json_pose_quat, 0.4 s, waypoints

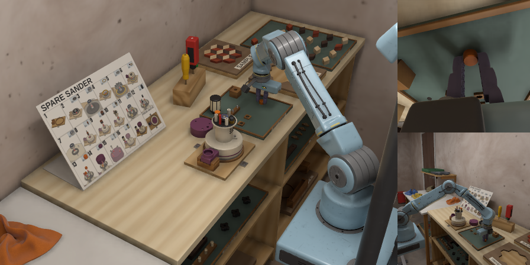R 544 -386 848, 0 0 -100, -100 0 0, 18. Base. Camera -183 1172 1948, 44 -67 -60, -84 -54 -1
{"arm": {"position": [0.544, -0.386, 0.848], "rotation": [0.001, -0.707, 0.707, -0.002], "gripper": 0.018}, "base": [0.000, 0.000, 0.000]}

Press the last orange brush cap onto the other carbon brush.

{"arm": {"position": [0.541, -0.365, 0.909], "rotation": [0.002, -0.708, 0.707, -0.001], "gripper": 0.000}}
